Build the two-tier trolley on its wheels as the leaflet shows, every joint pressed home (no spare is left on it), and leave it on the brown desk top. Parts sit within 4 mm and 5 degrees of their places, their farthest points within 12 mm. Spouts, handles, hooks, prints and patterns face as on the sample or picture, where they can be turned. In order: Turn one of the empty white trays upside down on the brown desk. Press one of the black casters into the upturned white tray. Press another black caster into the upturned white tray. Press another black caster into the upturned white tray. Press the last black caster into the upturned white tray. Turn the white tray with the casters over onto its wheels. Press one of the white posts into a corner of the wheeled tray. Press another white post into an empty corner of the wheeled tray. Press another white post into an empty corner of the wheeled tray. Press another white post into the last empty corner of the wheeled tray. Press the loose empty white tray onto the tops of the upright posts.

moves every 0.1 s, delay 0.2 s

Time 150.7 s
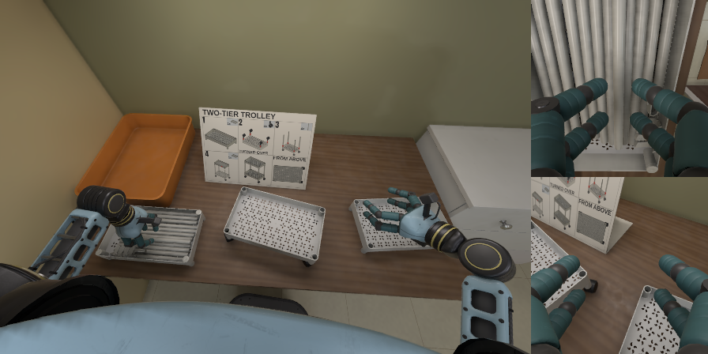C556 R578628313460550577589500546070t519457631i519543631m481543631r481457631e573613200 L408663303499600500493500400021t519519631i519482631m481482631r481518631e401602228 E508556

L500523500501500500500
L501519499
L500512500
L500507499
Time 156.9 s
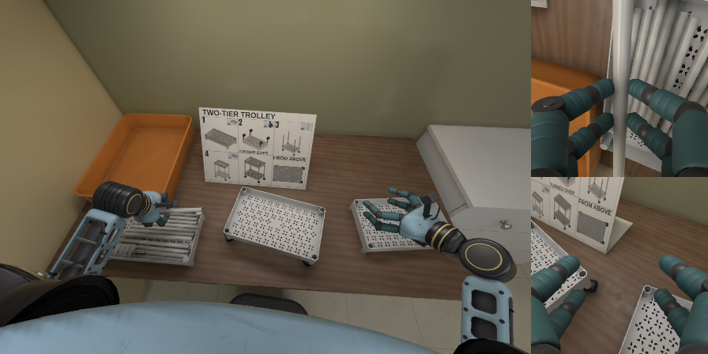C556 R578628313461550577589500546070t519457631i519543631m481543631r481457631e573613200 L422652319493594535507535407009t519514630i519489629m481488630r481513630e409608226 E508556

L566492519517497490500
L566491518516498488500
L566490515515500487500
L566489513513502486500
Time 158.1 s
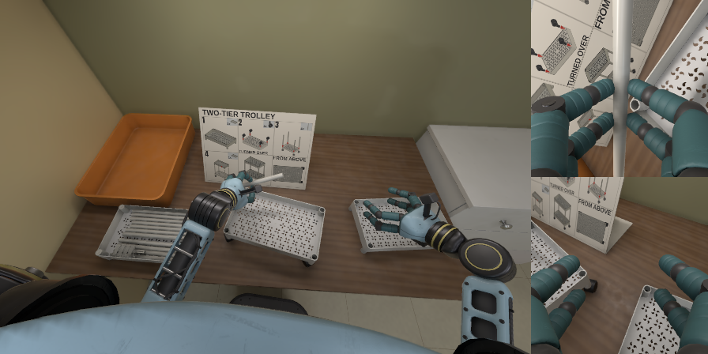C556 R578628313460550577589500546070t519457631i519543631m481543631r481457631e573613200 L488640335528564571532564430009t519514630i519489629m481488630r481513630e440618228 E508556

L561485498499512480500
L557486496497513480500
L552488495495513480500
L546489493493513481500
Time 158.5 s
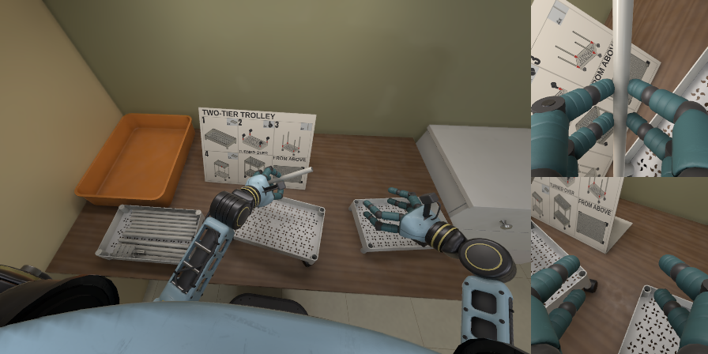C556 R578628313460550577589500546070t519457631i519543631m481543631r481457631e573613200 L510635336549553569538558428009t519514630i519489629m481488630r481513630e446619233 E508556

L540490492491514482500
L535491491489514483500
L531492490488514484500
L528493490488514485500
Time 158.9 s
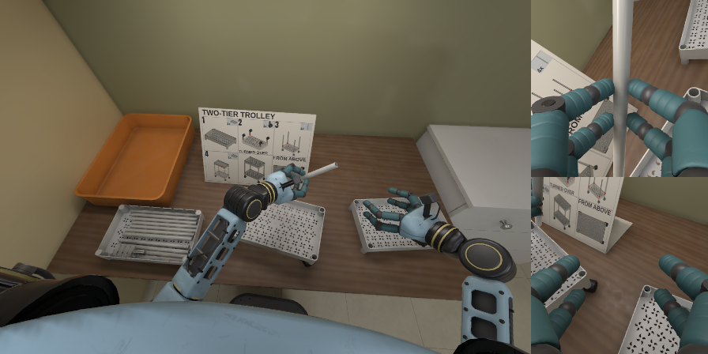C556 R578628313460550577589500546070t519457631i519543631m481543631r481457631e573613200 L527631334569544557538544419009t519514630i519489629m481488630r481513630e447620240 E508556

L527494490487514485500
L527494489487514485500
L527494489487514485500
L526494489487514485500
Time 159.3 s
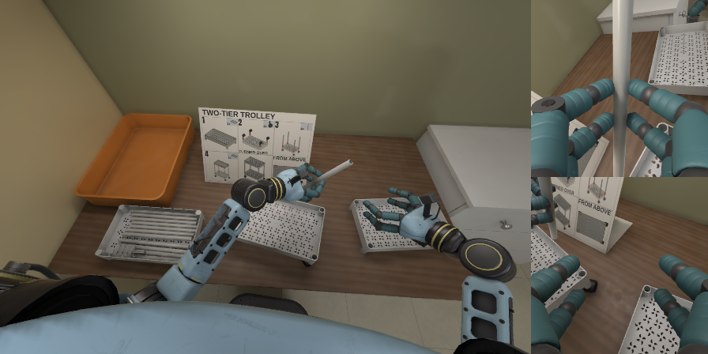C556 R578628313460550577589500546070t519457631i519543631m481543631r481457631e573613200 L538628331584537540531526409009t519514630i519489629m481488630r481513630e447620248 E508556

L526495490488513486500
L524498491489512487500
L520507494492508490500
L514515496495505494500
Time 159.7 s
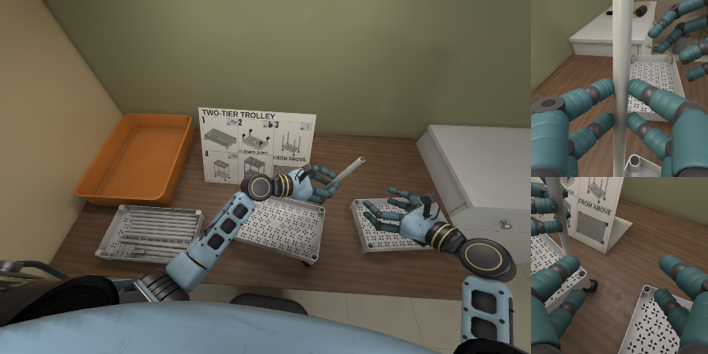C556 R578628313460550577589500546070t519457631i519543631m481543631r481457631e573613200 L548626327594526521519508402009t519514630i519489629m481488630r481513630e449619255 E508556

L507515498
L502509498499501499500
L500503499
hold
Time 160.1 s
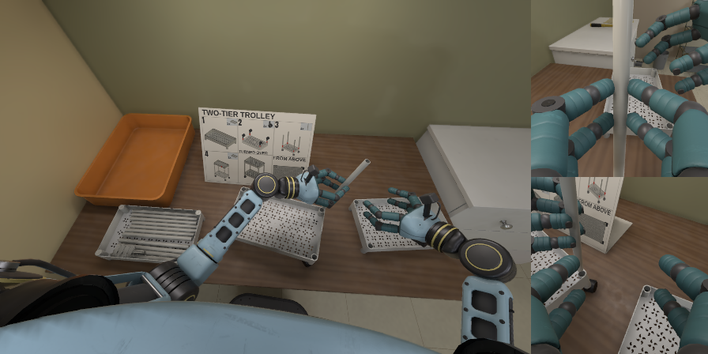C556 R578628312460550577589500546070t519457631i519543631m481543631r481457631e573613200 L554629325597519512512499401009t519514630i519489629m481488630r481513630e453618258 E508556

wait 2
Lt500491496i500514494r500483492
hold
L498499499
hold
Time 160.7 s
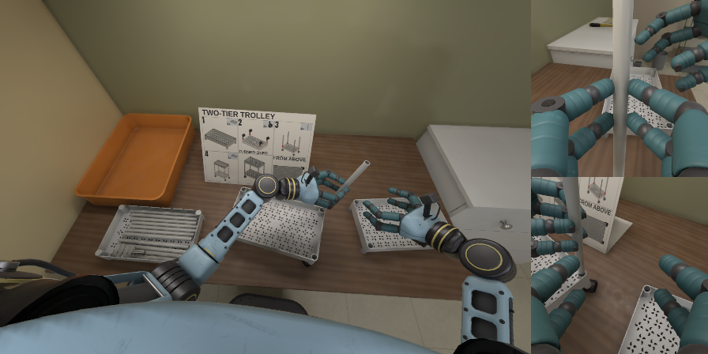C556 R578628312460550577589500546070t519457631i519543631m481543631r481457631e573613200 L554630325598519511512499401009t519514630i519489629m481488630r481513630e454618258 E508556

L498499499
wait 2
L497502499t500490496i500517493m500518492r500481491
L495506499501500499500i500517492m500518491r500480490
L495507499t500489495
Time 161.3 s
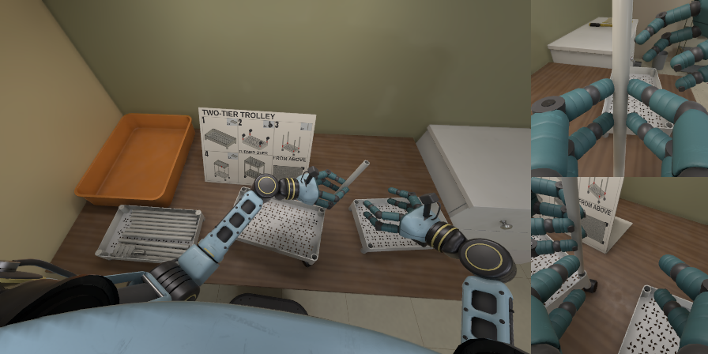C556 R578628312460550577589500546070t519457631i519543631m481543631r481457631e573613200 L554630325598519511512499401009t519513629i519488629m481488630r481513630e453618258 E508556

L496507499
L497505499500500499500
L497504499501500498500
L496503499501500496500
